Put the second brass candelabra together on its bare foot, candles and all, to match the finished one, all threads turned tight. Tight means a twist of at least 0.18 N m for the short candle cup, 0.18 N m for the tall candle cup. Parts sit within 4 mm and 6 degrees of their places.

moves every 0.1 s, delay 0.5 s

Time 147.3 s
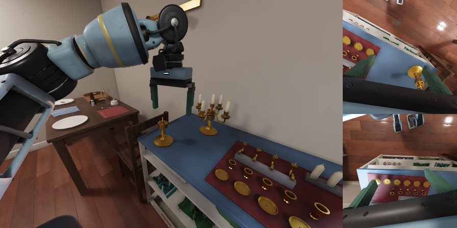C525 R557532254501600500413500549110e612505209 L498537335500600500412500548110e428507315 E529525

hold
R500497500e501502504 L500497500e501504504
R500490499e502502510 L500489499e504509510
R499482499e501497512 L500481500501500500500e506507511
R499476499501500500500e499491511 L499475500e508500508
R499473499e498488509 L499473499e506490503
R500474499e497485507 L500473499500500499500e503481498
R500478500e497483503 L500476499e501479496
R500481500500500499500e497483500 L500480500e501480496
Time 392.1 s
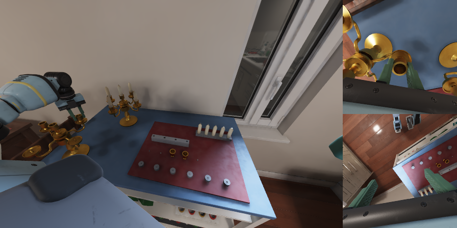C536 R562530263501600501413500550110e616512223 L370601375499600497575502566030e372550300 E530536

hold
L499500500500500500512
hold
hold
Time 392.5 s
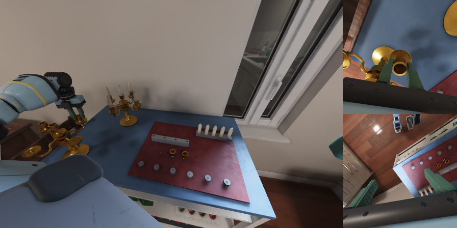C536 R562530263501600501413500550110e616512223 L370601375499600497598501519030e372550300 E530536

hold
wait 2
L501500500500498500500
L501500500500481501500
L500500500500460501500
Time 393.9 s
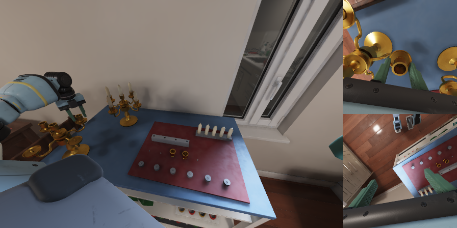C536 R562530263501600501413500550110e616512223 L370601376500600497554503584042e373551300 E530536

L500500500500445502500
L500500500501446502500
L500500500501446502500
L500500499500446501500
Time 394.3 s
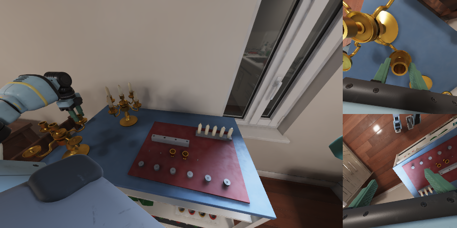C536 R562530263501600501413500550110e616512223 L370601376500600497475503597042e373551301 E530536

L500500500500446501500
L500500500500446502500
L500500500500446502500
L500500500500446502500
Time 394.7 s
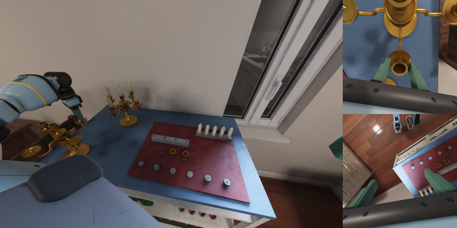C536 R562530263501600501413500550110e616512223 L370601376500600497412501547042e373551300 E530536

L500500500500445502500
L500500500500446502500
L500500500501446502500
L500500500501446502500
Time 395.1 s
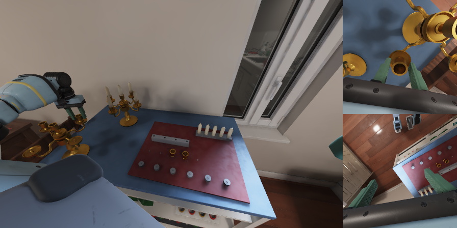C536 R562530263501600501413500550110e616512223 L370601375500600497405499468042e372551300 E530536

L500499500500446502500
L500500500500446501500
L500500501501445502500
L500500500500445502500
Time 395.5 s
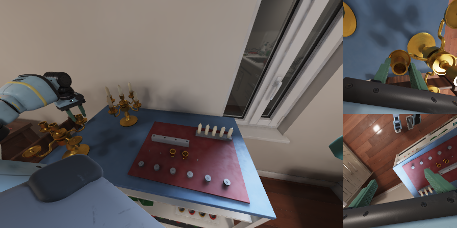C536 R562530263501600501413500550110e616512223 L370601375500600497459497409042e372551300 E530536

L500500500500446502500
L500500500500448502500
L500500500500464501500
hold
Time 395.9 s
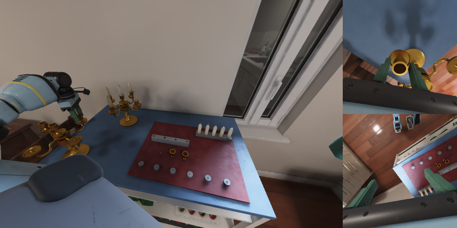C536 R562530263501600501413500550110e616512222 L369601375500600498540498408042e372551300 E530536

hold
L500500500500500500460
L500500500500500500460
L500500500500500500462
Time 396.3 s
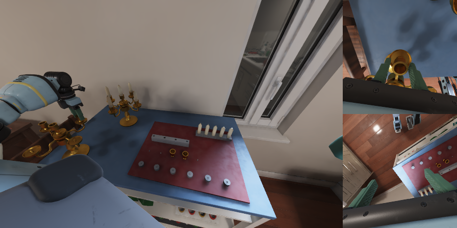C536 R562530263501600501413500550110e616512223 L370601376499600497593500462042e373551300 E530536

hold
L500500500500502500500
L500500500500519500500
L500500500500540499500
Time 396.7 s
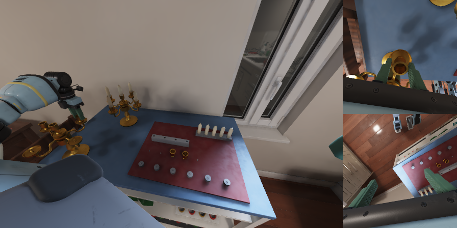C536 R562530263501600501413500550110e616512223 L370601376499600497595499468031e373552300 E530536

L500500500500551498500
L500500500500554498500
L500500500500554498500
L500500501500554498500
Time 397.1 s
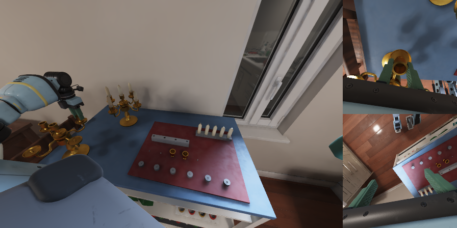C536 R562530263501600501413500550110e616512223 L370601375499600497593499463030e373552300 E530536

L500500501500554498500
L500500500500554497500
L500500500500554497500
L500501500500555498500
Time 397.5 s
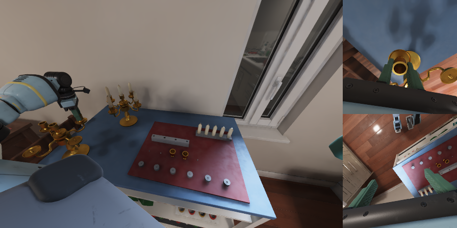C536 R562530263501600501413500550110e616512223 L370601375499600497542498409030e372551300 E530536

L500501500500555498500
L500501500500554498500
L500501500500554498500
L500501500500554498500
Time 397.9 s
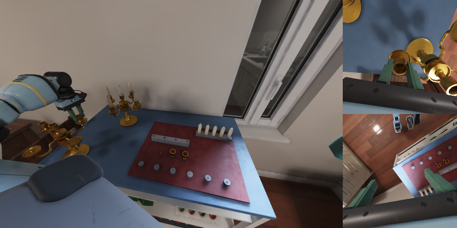C536 R562530263501600501413500550110e616512223 L370601375500600497463497407030e372551300 E530536

L500501500500555498500
L500501500500555498500e500499502
L499501500500554498500
L499500500500554498500
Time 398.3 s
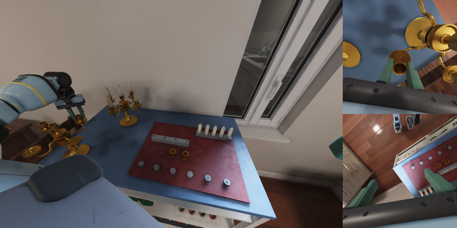C536 R562530263501600501413500550110e616512223 L370601375500600497407499464030e372551300 E530536

L499500500499554498500
L500501500499554498500
L500500500500554498500
L500500500500554498500
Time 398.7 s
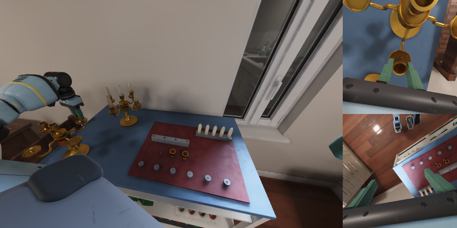C536 R562530263501600501413500550110e616512223 L370601376500600497411501545030e372551300 E530536

L500500500500554498500
L500500500500555499500
L500500500500555499500
L500500500500554498500
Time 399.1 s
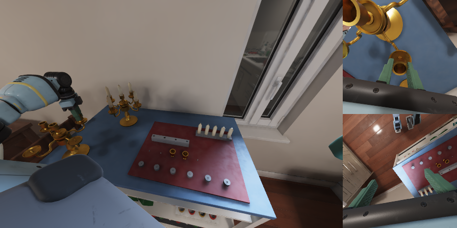C536 R562530263501600501413500550110e616512223 L370601376500600497472503596030e373552300 E530536

L499500500500554498500
L499500500500553499500
L500500500500536499500
L500500500500514500500
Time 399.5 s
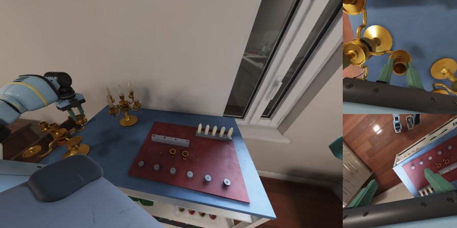C536 R562530263501600501413500550110e616512223 L370601376500600497551503586030e373551300 E530536

hold
L500500500500500500500
L500500500500500500512
hold
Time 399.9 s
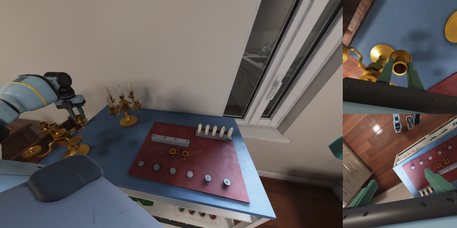C536 R562530263501600501413500550110e616512223 L370601375499600497597501525030e372551300 E530536

hold
hold
L500500500500499500500
L500500500500482501500
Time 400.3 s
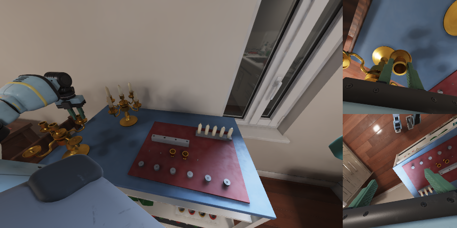C536 R562530263501600501413500550110e616512223 L370601375499600497598501520033e372551300 E530536

L500500500500459501500
L500500500500448501500
L500501500500446502500
L500501500500445502500
L500500500500445502500
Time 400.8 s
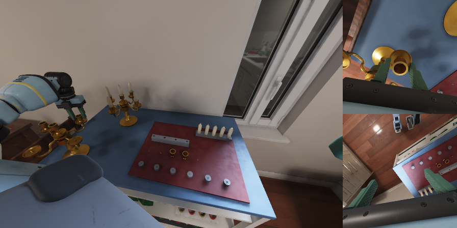C536 R562530263501600501413500550110e616512223 L370601375499600497597502524042e372551300 E530536

L500500500500446502500
L500500500500446502500
L500500500500445502500
L500500500500445502500
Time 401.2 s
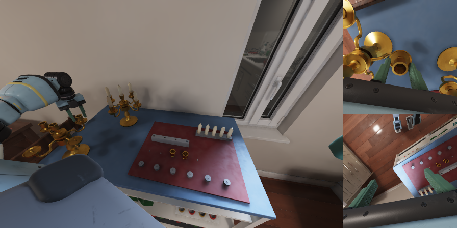C536 R562530263501600501413500550110e616512223 L370601375500600497553503585042e373552300 E530536

L500500500500445502500
L500500500500445502500
L500500500501446502500
L500500500501446502500
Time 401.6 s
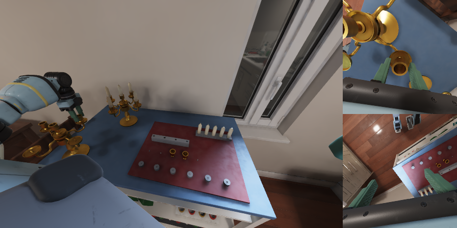C536 R562530263501600501413500550110e616512223 L370601375500600497474503596042e373552300 E530536

L500500500500445502500
L500500500500445501500
L500500500500445501500
L500500500500446502500
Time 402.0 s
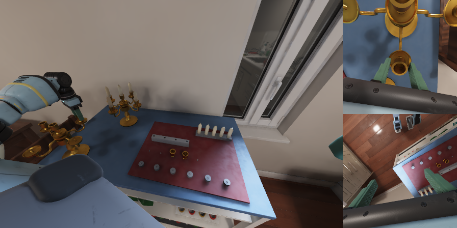C536 R562530263501600501413500550110e616512223 L370601376500600497411502545042e373552300 E530536

L500500500500446502500
L500500500500446502500
L500500500501445502500
L500500500501445502500
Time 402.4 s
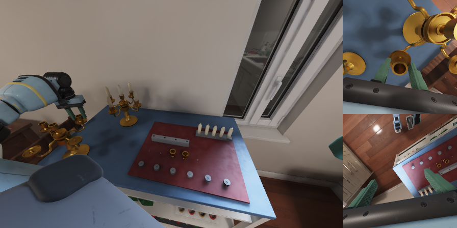C536 R562530263501600501413500550110e616512223 L370601376500600498406499465042e372552300 E530536

L500499500500446502500
L500500501500447501500
L500501500500464501500
L500501500500486501500
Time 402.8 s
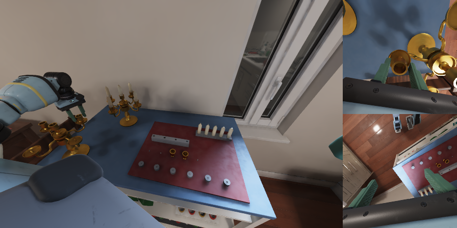C536 R562530263501600501413500550110e616512223 L370601376500600497462497408042e373552300 E530536

hold
L500500500500500500460
L500500500500500500460
L500500500500500500462
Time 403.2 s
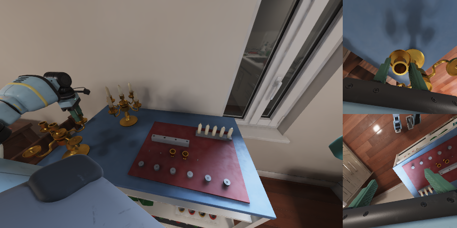C536 R562530263501600501413500550110e616512223 L370601376500600497539498408042e373552300 E530536

hold
L500500500500502500500
L500500500500518499500
L500500500500538498500
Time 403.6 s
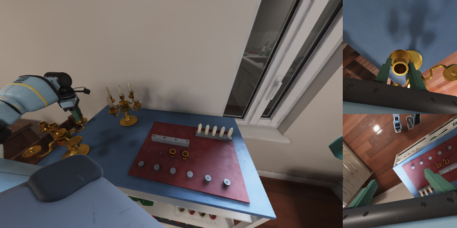C536 R562530263501600501413500550110e616512223 L370601376499600497544498410031e373552300 E530536

L500500500500548498500
L500500500500551498500
L500500500500552498500
L500500500500551498500
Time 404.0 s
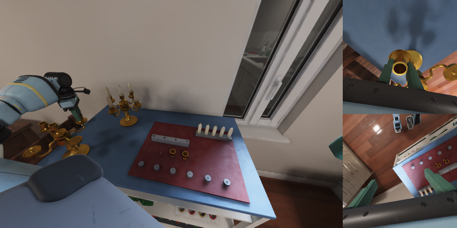C536 R562530263501600501413500550110e616512223 L370601376499600497540498408030e373552300 E530536

L500500500500551498500
L500500500500551498500e500498501
L500500500500551498500
L500500500500551498500
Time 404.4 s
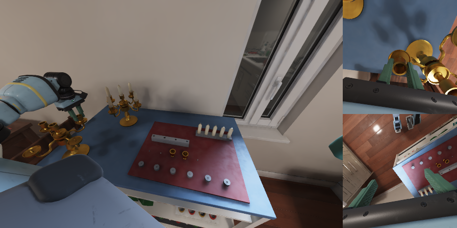C536 R562530263501600501413500550110e616512223 L370601375500600497469497405030e372552300 E530536

L500501500500552498500
L500501500500552498500
L500500500500551498500
L500500500500551498500
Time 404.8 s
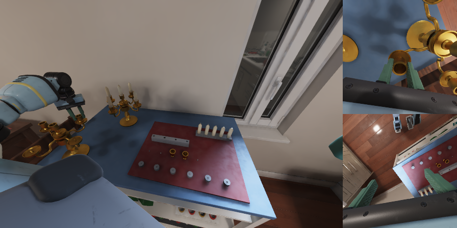C536 R562530263501600501413500550110e616512223 L370601375500600497412499453030e372552300 E530536

L499500500500551498500
L499500500500551498500
L500500500500551498500
L500500500500552499500
